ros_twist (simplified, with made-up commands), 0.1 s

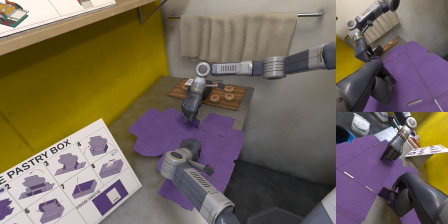R 580 -122 59, 8 -1 -100, 4 100 0, 0, tips 17 40 105, 19 54 108, 6 44 65, -10 41 58, -21 41 53. L 496 37 13, 2 -33 -94, -7 94 -33, 0, tips 21 -44 80, 17 -51 126, 6 -43 75, -10 -40 66, -23 -38 60. Base. Camera 294 493 640, 45 -65 -61, -87 -49 -12

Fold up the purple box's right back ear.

right_twist: {linear: {x: -0.102, y: 0.001, z: -0.002}, angular: {x: -0.01, y: -0.32, z: -0.02}}
right_gripper: {position: 0.000}
right_thumb: {thumb_x: 0.000, thumb_y: 0.000, thumb_z: 0.000}
right_index: {index_x: 0.000, index_y: 0.000, index_z: 0.000}
right_middle: {middle_x: 0.000, middle_y: 0.000, middle_z: 0.000}
right_ring: {ring_x: 0.000, ring_y: 0.000, ring_z: 0.000}
right_little: {little_x: 0.000, little_y: 0.000, little_z: 0.000}
left_twist: {linear: {x: 0.000, y: 0.000, z: 0.000}, angular: {x: 0.00, y: 0.00, z: 0.00}}
left_gripper: {position: 0.000}
left_thumb: {thumb_x: 0.000, thumb_y: 0.000, thumb_z: 0.000}
left_index: {index_x: 0.000, index_y: 0.000, index_z: 0.000}
left_middle: {middle_x: 0.000, middle_y: 0.000, middle_z: 0.000}
left_ring: {ring_x: 0.000, ring_y: 0.000, ring_z: 0.000}
left_little: {little_x: 0.000, little_y: 0.000, little_z: 0.000}
cmd_vel: {linear: {x: 0.000, y: 0.000}, angular: {z: 0.00}}
